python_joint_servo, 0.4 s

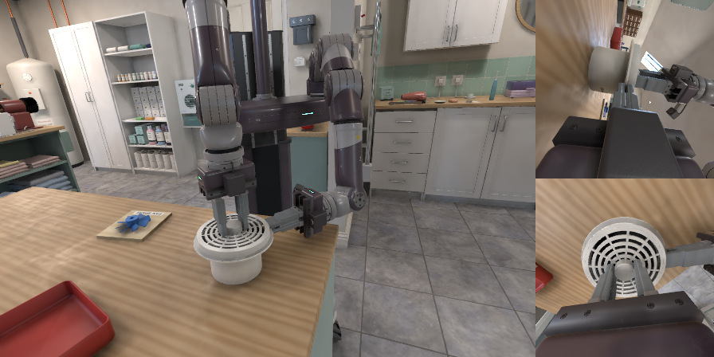R joints 10 45 14 93 -1 27 -19, 483 -265 106, 1 -1 -100, -18 98 -1, 33. L joints -22 80 32 51 -59 -81 104, 471 -184 74, 17 -99 0, 0 0 100, 4. Torso joints 766. Base. Camera 940 -335 374, -89 29 -36, 33 94 -7
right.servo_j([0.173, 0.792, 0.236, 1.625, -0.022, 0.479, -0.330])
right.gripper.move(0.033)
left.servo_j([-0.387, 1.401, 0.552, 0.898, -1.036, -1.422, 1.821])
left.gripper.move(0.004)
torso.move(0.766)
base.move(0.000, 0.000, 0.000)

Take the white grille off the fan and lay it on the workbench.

right.servo_j([0.180, 0.782, 0.226, 1.622, 0.009, 0.504, -0.369])
right.gripper.move(0.000)
left.servo_j([-0.383, 1.396, 0.555, 0.909, -1.039, -1.394, 1.824])
left.gripper.move(0.000)
